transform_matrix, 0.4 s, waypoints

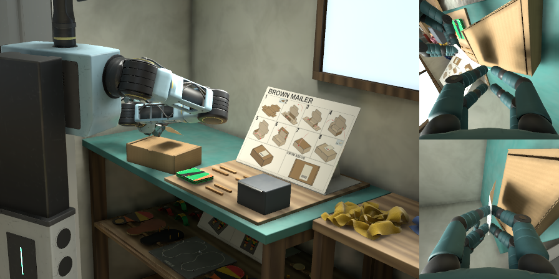R 492 -16 1008, 92 10 -38, -38 -4 -93, 0, tips 18 -3 129, 19 7 130, -19 4 130, -19 -5 130. L 568 74 1012, 2 -75 -67, 46 60 -66, 4, tips 18 10 131, 19 -10 131, -19 -10 131, -19 10 131. Base. Camera -1217 -1153 1561, 84 46 -28, 48 -88 2
right matrix: 0.107 -0.375 0.921 0.492 -0.994 -0.040 0.099 -0.016 0.000 -0.926 -0.377 1.008; gripper: 0.000; thumb: 0.018 -0.003 0.129; index: 0.019 0.007 0.130; middle: -0.019 0.004 0.130; ring: -0.019 -0.005 0.130
left matrix: -0.890 0.455 0.019 0.568 0.290 0.599 -0.747 0.074 -0.351 -0.659 -0.665 1.012; gripper: 0.004; thumb: 0.018 0.010 0.131; index: 0.019 -0.010 0.131; middle: -0.019 -0.010 0.131; ring: -0.019 0.010 0.131
base: 0.000 0.000 0.000

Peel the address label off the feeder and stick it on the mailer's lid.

right matrix: 0.125 -0.406 0.905 0.492 -0.992 -0.055 0.113 -0.005 0.004 -0.912 -0.410 0.983; thumb: 0.018 0.015 0.118; index: 0.019 -0.031 0.099; middle: -0.019 -0.029 0.104; ring: -0.019 0.029 0.102
left matrix: -0.890 0.455 0.019 0.574 0.290 0.599 -0.746 0.036 -0.351 -0.659 -0.665 1.000; index: 0.019 -0.009 0.131; middle: -0.019 -0.011 0.131; ring: -0.019 0.011 0.131
